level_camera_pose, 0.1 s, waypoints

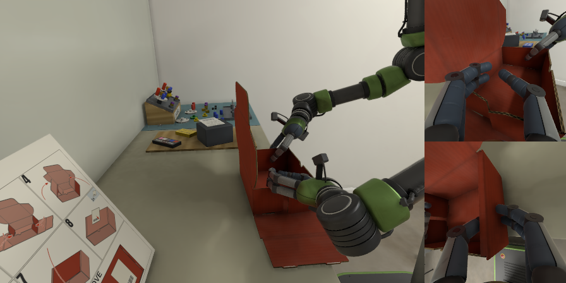R 169 353 759, -63 69 -35, -3 42 91, 6, tips 0 -11 144, 12 9 144, -12 16 145. L 144 316 576, -52 8 85, 84 18 50, 13, tips 0 14 145, 12 -14 146, -12 -17 146. Base. Camera 399, -2 35 94, 100 6 0
R542588440437569465497542591006t500500500i500500500m500500500 L536579394448508585584518550013t500500500i500500500m500500500 B500500500

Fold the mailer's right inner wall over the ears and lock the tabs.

R542590439436576487496513599000t500526484i500488494m500477491 L536580394447505585584519551013t500501501m500500501 B500501500
